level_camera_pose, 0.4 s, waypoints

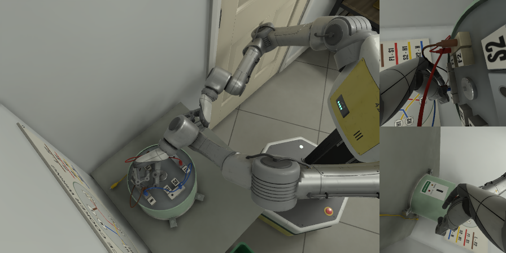R -44 941 462, -87 38 -31, 33 0 -94, 13, tips 16 30 122, 18 72 124, 7 47 80, -11 43 71. L -163 891 216, -8 55 -83, 100 7 -4, 0, tips 18 -40 122, 19 -61 124, 7 -47 71, -11 -45 64. Base. Camera 1820, -2 90 45, 100 2 0
R489735366413538469533500406013t500500500i500500500m500500500r500500500 L459723304492555417600507496000t500500500i500500500m500500500r500500500 B500500500

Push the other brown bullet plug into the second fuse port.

L459723303492555417600507496000t501495498i500503499r500500499
